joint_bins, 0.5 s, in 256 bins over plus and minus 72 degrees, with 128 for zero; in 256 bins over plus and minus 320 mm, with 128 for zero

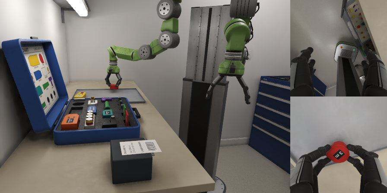R joints 92 -4 55 44 141 117 113, 65 -647 911, 0 0 -100, 44 -90 0, 39, tips 19 -27 146, 18 28 146, -18 30 146, -18 -29 146. L joints 6 -43 74 86 70 -160 165, 369 229 1025, 0 0 -100, 19 -98 0, 126, tips 18 74 147, 18 -74 147, -18 -74 147, -18 74 147. Torso joints 832. Base. Camera 1199 364 1225, -82 -52 -26, -54 84 3

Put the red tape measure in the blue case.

103 111 145 139 118 145 117 50 128 128 128 128 128 128 128 128 128 128 128 128 128 128 129 128 128 127 129 255 128 128 128 128 128 128 128 128 128 128 128 128 127 128 128 128
